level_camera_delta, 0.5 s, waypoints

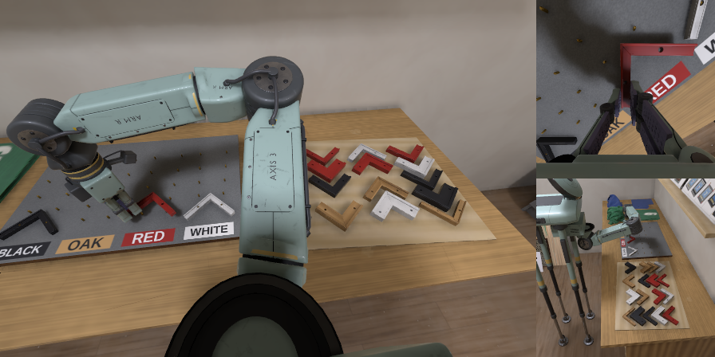R -348 451 279, 1 100 0, 78 0 -62, 13. Base. Head -8 50. Camera 524, 0 77 64, 100 0 0

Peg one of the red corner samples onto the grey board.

R497513501500500501494 E500500
